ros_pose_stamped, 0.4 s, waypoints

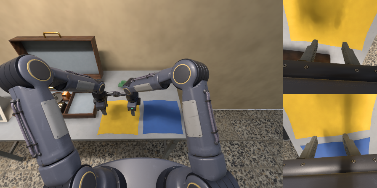R 477 50 96, 0 -1 -100, 100 -7 0, 56. L 479 230 96, 0 0 -100, -100 -6 0, 55. Base. Head 0 52. Camera 50 1 800, 62 0 -79, 0 -100 0
right_pose: {position: {x: 0.4770, y: 0.0498, z: 0.0963}, orientation: {x: 0.732, y: 0.681, z: -0.003, w: 0.002}}
right_gripper: {position: 0.0564}
left_pose: {position: {x: 0.4791, y: 0.2300, z: 0.0960}, orientation: {x: -0.727, y: 0.687, z: -0.001, w: 0.000}}
left_gripper: {position: 0.0545}
base: {forward: 0.0000, left: 0.0000, turn_left: 0.000}
head: {pan: 0.000, tilt: 0.901}

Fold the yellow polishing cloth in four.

right_pose: {position: {x: 0.4773, y: 0.0605, z: 0.0822}, orientation: {x: 0.709, y: 0.706, z: 0.000, w: 0.003}}
left_pose: {position: {x: 0.4781, y: 0.2399, z: 0.0823}, orientation: {x: -0.707, y: 0.708, z: 0.001, w: -0.001}}
base: {forward: 0.0000, left: -0.0001, turn_left: 0.000}
